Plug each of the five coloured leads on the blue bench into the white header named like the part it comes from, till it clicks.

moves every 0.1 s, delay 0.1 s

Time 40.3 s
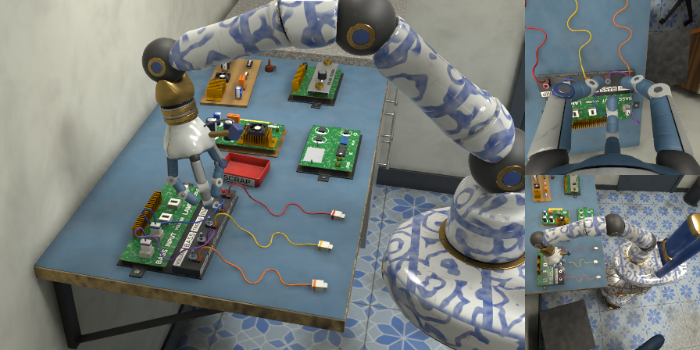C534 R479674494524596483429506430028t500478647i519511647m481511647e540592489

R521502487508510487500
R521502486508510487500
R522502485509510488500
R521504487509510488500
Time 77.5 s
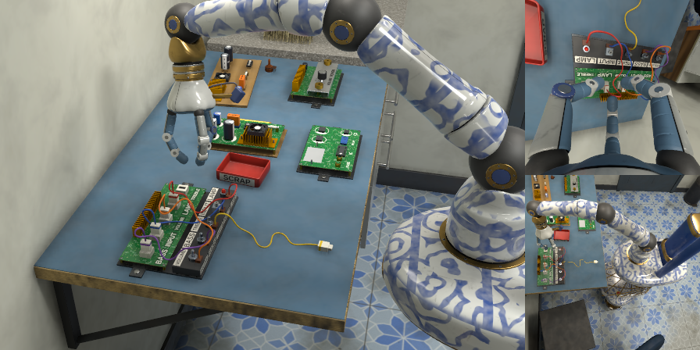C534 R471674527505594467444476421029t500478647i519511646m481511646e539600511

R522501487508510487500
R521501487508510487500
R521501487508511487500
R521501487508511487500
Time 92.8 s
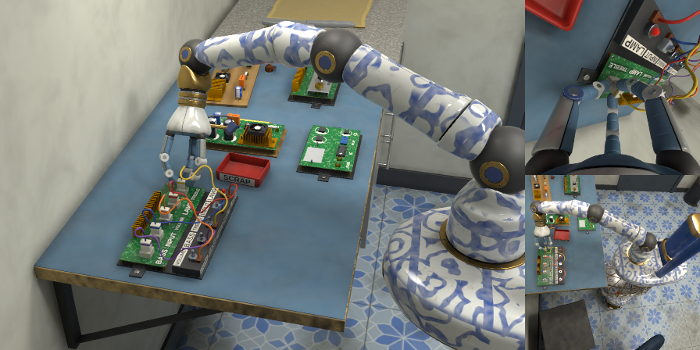C534 R463696540489585448480447418013t500488647i513508647m486508647e536624531

hold
Rt500503499i478496489m523496488
R500505499t500506499i493499497m508498497
R500503500t500505500i498499499m503499499
R500501500t500504500i498499499m502499499
R500500500t500493500i498499499m502499499
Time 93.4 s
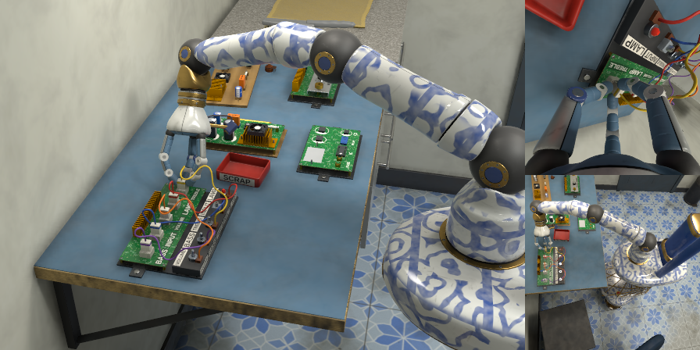C534 R463696541489585448480447418012t500492646i515509647m485509647e536624531

R500499500t500486500i503502499m497502499
Rt500486500i504503499m496503499
Ri505504499m496503499
Ri503502500
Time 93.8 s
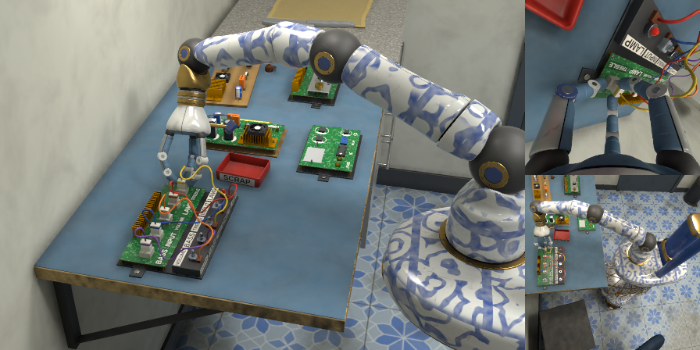C534 R463696541490585448480447417022t500482646i517509646m483510647e536624531

Ri501501500m499500500
R500499500
R501498501
R501497501
R500496502
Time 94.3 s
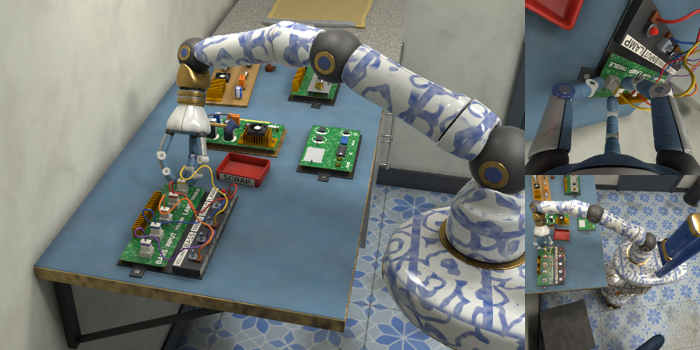C534 R463695541490585448480447417028t500478646i519512646m480511646e536624531

R500494502
R501494502
R501494502
hold
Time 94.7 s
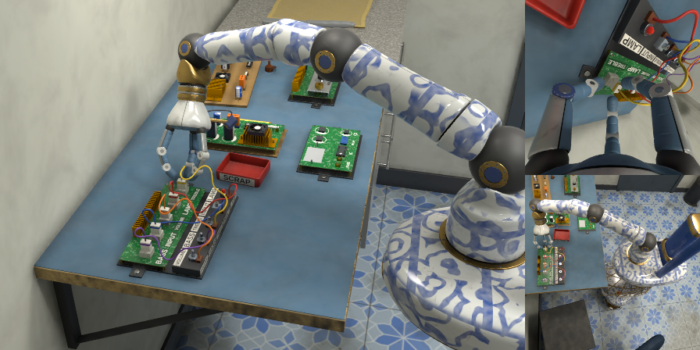C534 R463693542490585448480447417028t500478646i519512646m480511646e537624531

hold
hold
R501495502500501500500
R501488504500503500500
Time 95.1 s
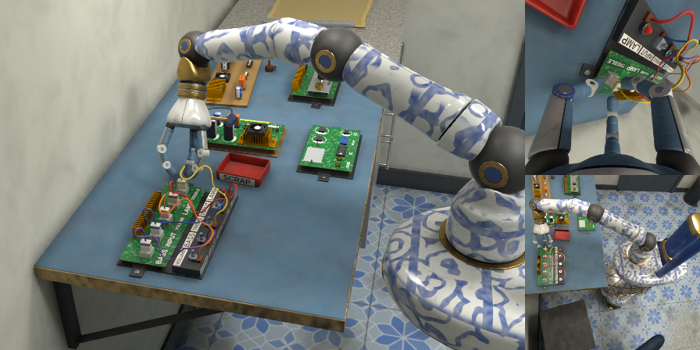C534 R463692542490585448480447417028t500478646i519512646m480511646e537624531

R502481505500506501500e505483498
R502476506500508501500
R502473505501511501500
R503474503501513501500
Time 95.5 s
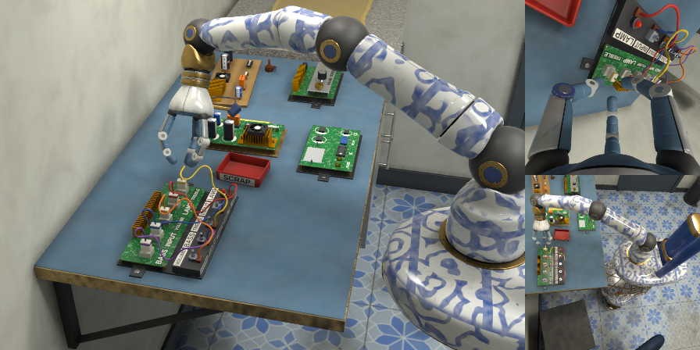C534 R464684544484585450474447419028t500478646i519512646m480511646e539617531

R502477501501513501500
R501482500501511501500
R501488500500508501500
R501492500500505501500
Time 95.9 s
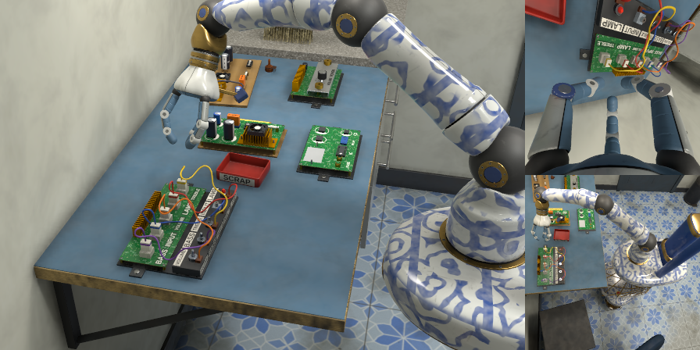C534 R464675545474585455460448425028t500478646i519512646m480511646e545604528

R500496500
hold
hold
hold
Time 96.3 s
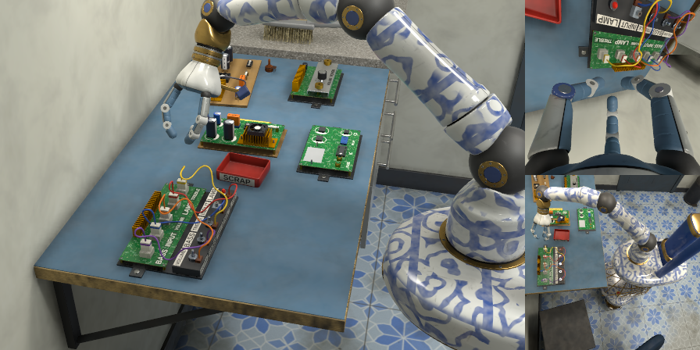C534 R464673545471585456457448427028t500478646i519512646m480511646e547602527

hold
hold
hold
hold
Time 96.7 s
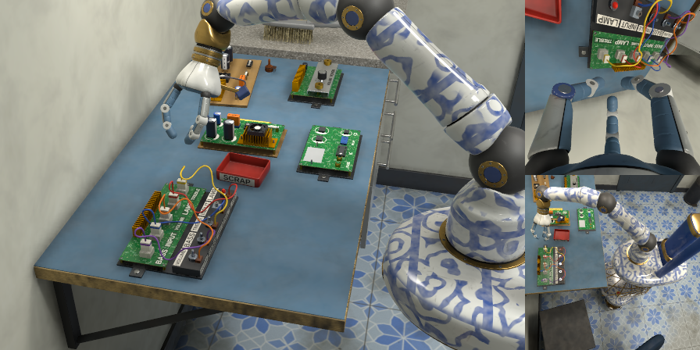C534 R464673545471585456457448426028t500478646i519512646m480511646e547602527

hold
hold
hold
hold
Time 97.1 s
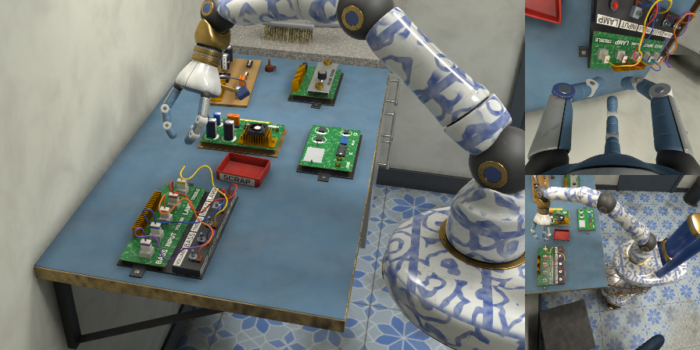C534 R464673545471585456457448426028t500478646i519512646m480511646e547602527

done
